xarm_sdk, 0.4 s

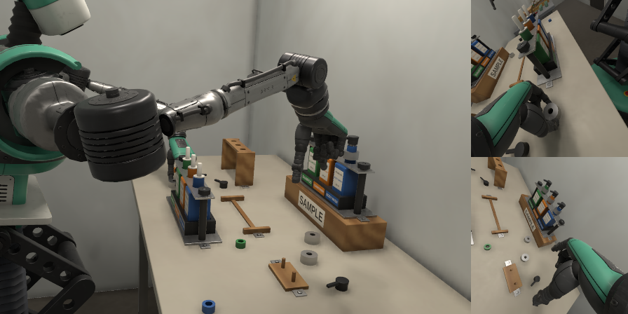R 508 -382 1038, 0 -1 -100, 91 42 -1, 71, tips 15 -12 123, 15 105 124, 6 43 75, -10 41 66, -21 39 59. L 483 238 819, -12 0 -99, -5 100 1, 18, tips 15 -23 124, 15 -70 125, 7 -44 65, -10 -40 58, -22 -41 52. Base. Camera -45 -1045 1293, 48 83 -27, 87 -49 6
right.set_servo_cartesian([508.4, -381.9, 1038.3, -179.7, 0.5, 114.9])
right.set_gripper_position(633)
right.move_thumb(15.0, -12.3, 122.7)
right.move_index(15.1, 105.2, 123.9)
right.move_middle(5.9, 43.2, 74.5)
right.move_ring(-9.8, 40.6, 65.8)
right.move_little(-21.2, 38.5, 59.1)
left.set_servo_cartesian([482.6, 237.9, 818.8, 179.6, -7.1, -177.3])
left.set_gripper_position(163)
left.move_thumb(14.9, -23.3, 124.0)
left.move_index(14.8, -69.7, 125.3)
left.move_middle(6.5, -43.7, 65.0)
left.move_ring(-9.6, -40.3, 57.9)
left.move_little(-21.5, -40.5, 52.4)
base.move(0.0, 0.0, 0.0)

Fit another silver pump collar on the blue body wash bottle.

right.set_servo_cartesian([508.3, -382.0, 1038.4, -179.7, 0.4, 114.9])
right.set_gripper_position(635)
right.move_thumb(15.0, -12.4, 122.6)
right.move_index(15.1, 105.3, 123.8)
right.move_middle(5.8, 43.1, 74.4)
right.move_ring(-9.8, 40.6, 65.3)
right.move_little(-20.9, 38.4, 58.6)
left.set_servo_cartesian([482.8, 237.9, 829.6, 179.6, -7.1, -177.3])
left.set_gripper_position(32)
left.move_thumb(16.2, -36.5, 121.3)
left.move_index(16.6, -55.8, 122.0)
left.move_middle(6.5, -44.7, 63.0)
left.move_ring(-10.1, -41.7, 56.5)
left.move_little(-21.2, -40.6, 52.0)
